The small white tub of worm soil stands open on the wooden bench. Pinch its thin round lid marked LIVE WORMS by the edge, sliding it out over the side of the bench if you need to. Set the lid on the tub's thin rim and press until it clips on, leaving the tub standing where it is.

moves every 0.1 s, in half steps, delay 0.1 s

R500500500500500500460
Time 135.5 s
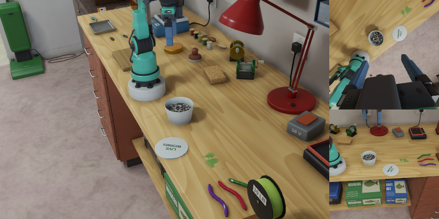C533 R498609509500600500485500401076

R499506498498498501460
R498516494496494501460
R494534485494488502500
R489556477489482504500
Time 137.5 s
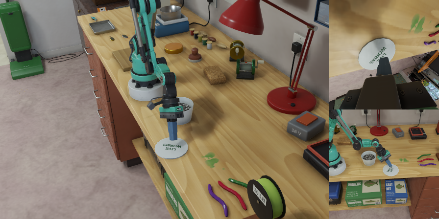C533 R495681481503586450564460435000

hold
R500500500
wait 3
R500508500
R499516498
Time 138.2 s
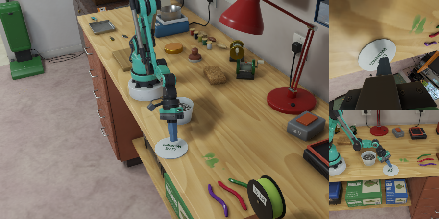C533 R495682481503587450564460435000

R499518498500498500500
R500518500
R500514500
R499510498
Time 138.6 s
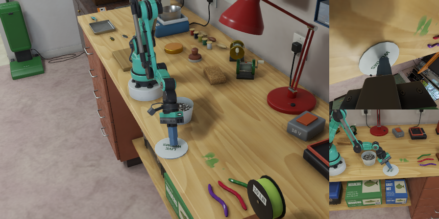C533 R494685481503586450565460435000

R501510493
R503512486
R506514472
R508514460
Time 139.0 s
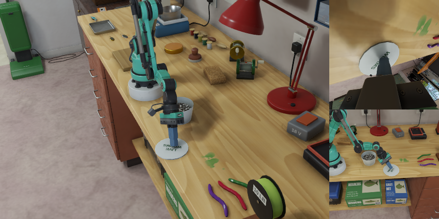C533 R495685479503587450565460435000

R510514451
R512516444
R511516442
R513516441
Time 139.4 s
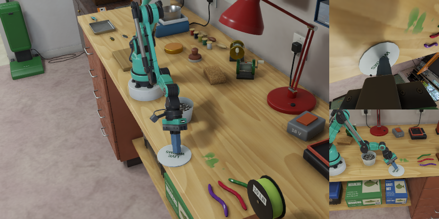C533 R497685470503587451565461435000

R512516439
R513516441
R511516442
R500500500500500500510
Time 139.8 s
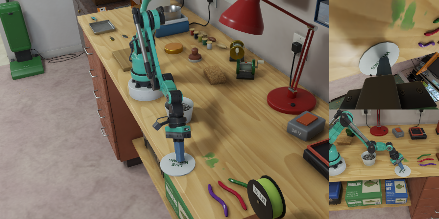C533 R499685462503587451565461435000

R500500500500500500505
hold
hold
hold
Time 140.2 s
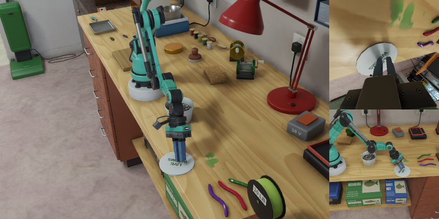C533 R499685462503587450565460435008

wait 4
R500504500
R500506500
hold
hold
R500506496
R502506488
R503508480
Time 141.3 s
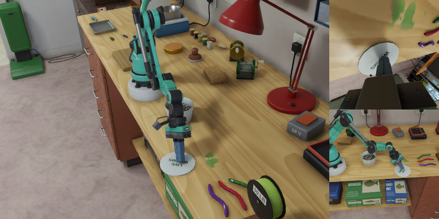C533 R499685462503587450565460435000

R504508473
R506508467
R508508467
R508508467
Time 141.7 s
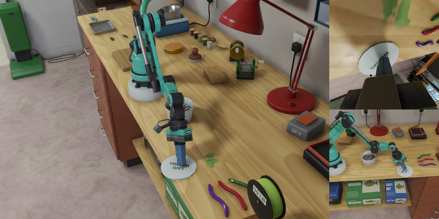C533 R500685457503587451565461435000

R507508465
R506508465
R506508465
R507508465
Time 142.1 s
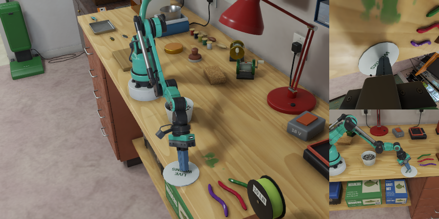C533 R501685450503587451565461435000

R507508465
R507508465
R508508467
R508508467
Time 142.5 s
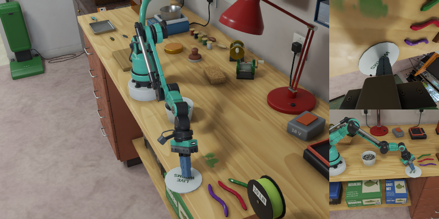C533 R503685444503587451565461435000

R507508469
R505506474
R503504481500500500508
R501492491497500499500
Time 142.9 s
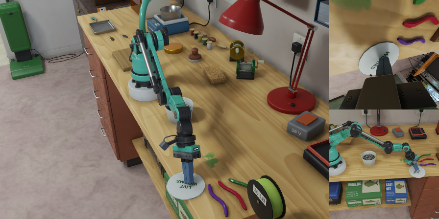C533 R504685438503587451565461435000

R496482501493500499527
R483474517480500499500
R471474529470500499507
R465486536463500500500
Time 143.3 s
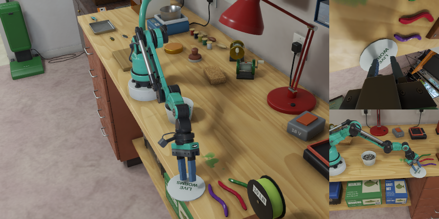C533 R502682439503583445565456438027

R463498536461500498506
R464508529465500499500
R470514521470500499500
R483518505482500498500
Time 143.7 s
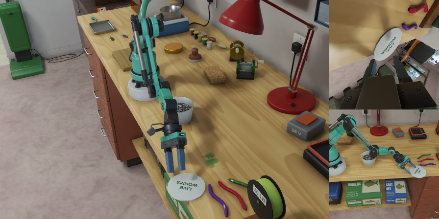C533 R495681446504565424564440452039

R494518491
R500512489
hold
hold
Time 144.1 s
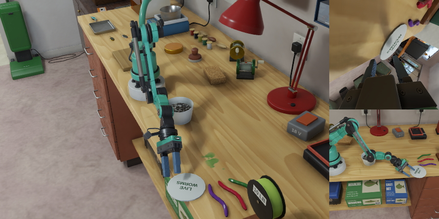C533 R492684446505559419564436457039

hold
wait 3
R501504493
R503508486497502499500
R503510481
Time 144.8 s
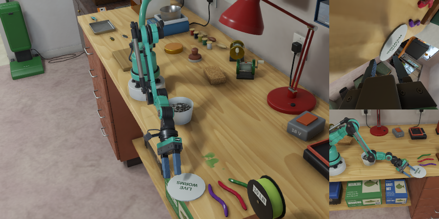C533 R493685444505559419563436457039

R501512480499500498500
R500510485
R502508488500500500461
R501504493
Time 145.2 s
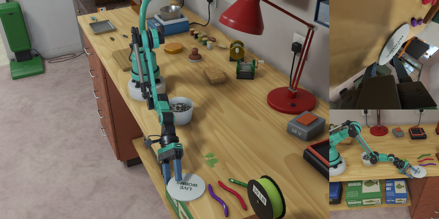C533 R493687441505558419563435457039

R500502496
hold
hold
R498504501
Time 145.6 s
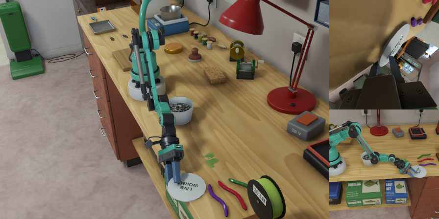C533 R493687440505557418562434458020

hold
hold
hold
R498504501503502503500
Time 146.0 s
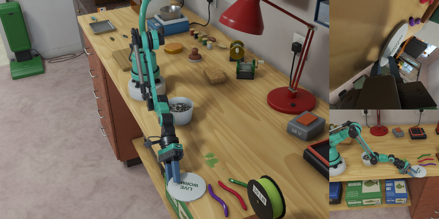C533 R493687440507556417561432459018

R496500501502502499500
R497494503500504496500
R499488507497508493500
R500480506493510488500
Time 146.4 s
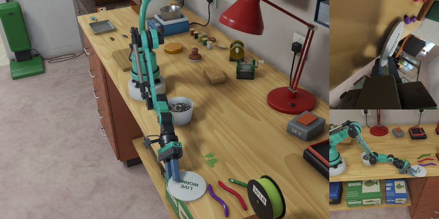C533 R493685440508552415556428460014

R502474506490508485500
R505470502487506484500
R506472500487506484500
R506480498493504488500
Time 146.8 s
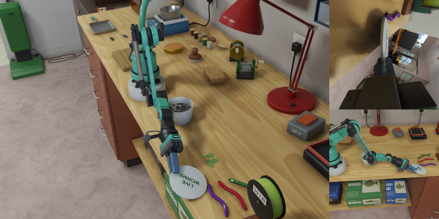C533 R495677441510540409541415468004

R504488499497502493510
R502494499
hold
hold
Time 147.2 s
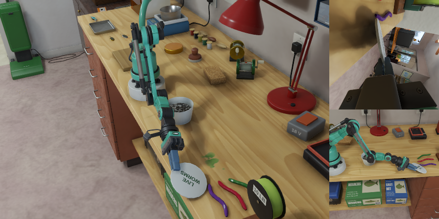C533 R495676441511538408538413469003

hold
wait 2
R503500503501500497500
R507500506505498496500
R513500512509496490500
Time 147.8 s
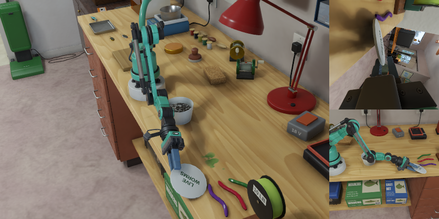C533 R496676441511538408538413468014

R520500518514494486500
R525502520516494481500
R527502519517494478500
R528502517515494477500
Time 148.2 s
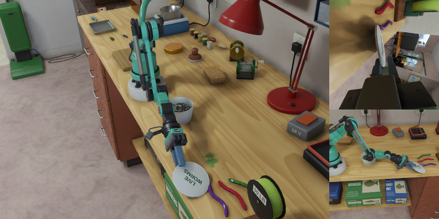C533 R500676444519545413530413461014

R525500514510494481500
R519500510507496484500
R513500506504496490500
hold
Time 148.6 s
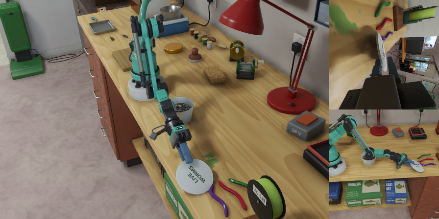C533 R505676447530549418518413454014

hold
hold
R500500500500500500486
hold
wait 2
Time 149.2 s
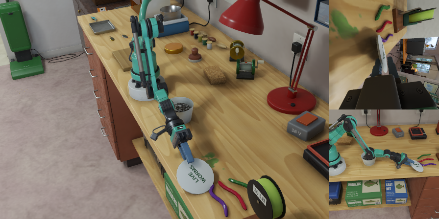C533 R506676448531549419518413454014

hold
hold
hold
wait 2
R506494504500504500505
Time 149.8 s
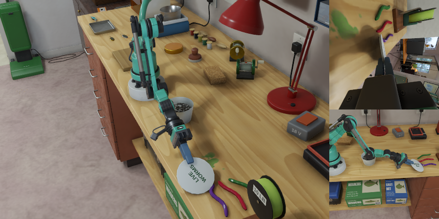C533 R506676448531549419518413454002

R515488511500510500500
R527478526500516500500
R536468537500522500500
R541460555500530500500
